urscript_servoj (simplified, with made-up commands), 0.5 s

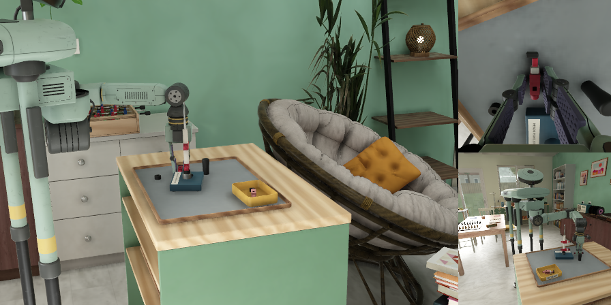R joints -77 95 88 118 84 90 -97, 635 131 27, 0 0 -100, 83 -56 0, 25. Torso joints 618. Base. Camera -270 -1560 615, 52 81 -27, 83 -55 -2
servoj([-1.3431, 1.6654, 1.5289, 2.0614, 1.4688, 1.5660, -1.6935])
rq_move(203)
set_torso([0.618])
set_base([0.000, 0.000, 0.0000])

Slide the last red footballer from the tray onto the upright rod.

rq_move(235)
